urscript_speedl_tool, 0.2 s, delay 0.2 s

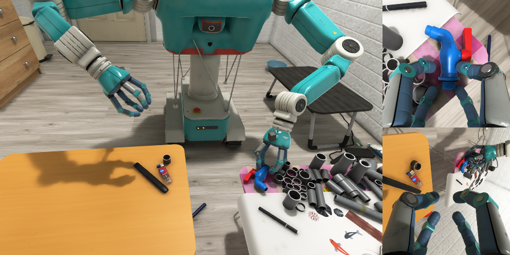R -126 324 473, 71 68 -19, 46 -65 -60, 31, tips 0 -22 123, 22 0 123, 0 22 123, -22 0 123. L 264 520 436, -25 84 -48, -96 -29 0, 43, tips 0 28 123, 28 0 123, 0 -28 123, -28 0 123. Camera 859, 2 64 77, 100 -3 0

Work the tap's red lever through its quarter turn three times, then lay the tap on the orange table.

speedl(in_tool([0.000, 0.000, 0.000, 0.00, 0.00, 0.00]), a=5) # right
rq_move(192) # right
set_thumb([0.000, 0.000, 0.000]) # right
set_index([0.000, 0.000, 0.000]) # right
set_middle([0.000, 0.000, 0.000]) # right
set_ring([0.000, 0.000, 0.000]) # right
speedl(in_tool([0.000, 0.001, 0.009, 0.00, 0.00, 0.00]), a=5) # left
rq_move(194) # left
set_thumb([0.000, -0.014, 0.000]) # left
set_index([-0.014, 0.000, 0.000]) # left
set_middle([0.000, 0.014, 0.000]) # left
set_ring([0.014, 0.000, 0.000]) # left
